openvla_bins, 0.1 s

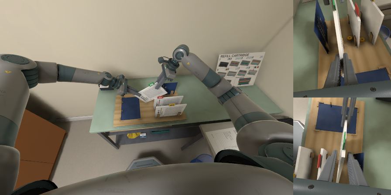R 71 -82 707, -40 55 74, -6 -82 57, 26. L -56 -27 773, 75 34 56, 6 82 -57, 7. Base. Head -8 53. Camera 737, 0 -60 -80

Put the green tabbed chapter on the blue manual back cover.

128 128 128 127 128 128 0 128 128 128 128 128 128 0 128 128 128 128 128
